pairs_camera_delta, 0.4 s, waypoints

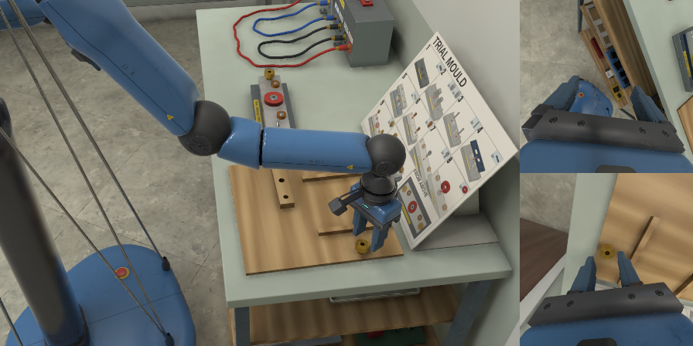R 220 128 1188, 0 72 70, -60 -55 57, 40. L -378 -276 1504, 42 44 79, 83 18 -53, 94. Base. Camera 968, 0 -72 -69

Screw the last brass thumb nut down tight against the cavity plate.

R: position x=-8 y=+9 z=+6 rotation rx=-0.1 ry=+0.1 rz=+0.7 | L: position x=+0 y=+0 z=+0 | base forward=+0 left=+0 turn_left=+0.0
